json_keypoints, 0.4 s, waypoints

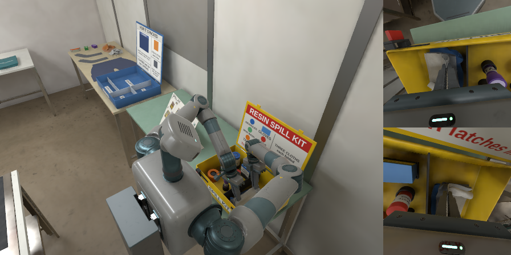R 588 52 939, -9 -31 -95, -1 -95 31, 5. L 455 53 940, 9 -31 -95, 1 95 -31, 5. Base. Camera -180 -486 2094, 43 65 -63, 82 -57 -4
{"right": {"points": [598.9, 88.9, 1052.7, 588.5, 63.7, 935.2, 588.3, 40.3, 942.8]}, "left": {"points": [444.4, 90.5, 1053.2, 455.0, 65.0, 935.7, 454.8, 41.4, 943.5]}, "base": [0.0, 0.0, 0.000]}

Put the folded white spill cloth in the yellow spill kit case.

{"right": {"points": [599.2, 86.9, 1053.6, 588.9, 59.4, 936.8, 588.7, 40.4, 943.0]}, "left": {"points": [444.9, 88.7, 1053.3, 455.4, 60.8, 936.6, 455.2, 41.8, 942.9]}, "base": [0.0, 0.1, 0.000]}
